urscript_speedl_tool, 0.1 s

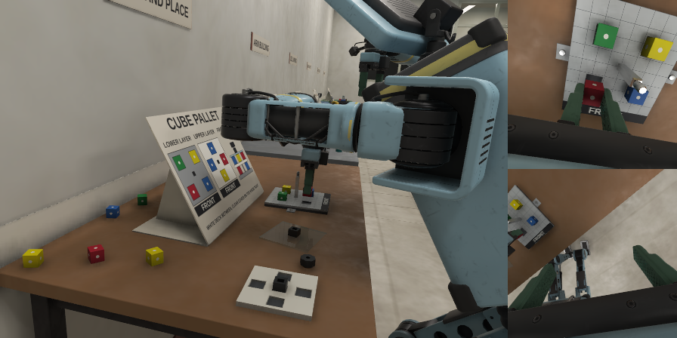R 378 21 1191, 0 100 0, 65 0 76, 110. L 172 295 992, -3 100 0, 26 0 97, 24. Base. Camera 352, 1 24 97, 100 -5 0

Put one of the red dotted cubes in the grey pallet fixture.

speedl(in_tool([0.000, 0.000, 0.000, 0.00, 0.00, 0.00]), a=5) # right
rq_move(0) # right
speedl(in_tool([-0.002, 0.000, 0.060, 0.00, 0.00, 0.00]), a=5) # left
rq_move(253) # left
set_base([0.000, 0.000, 0.00])
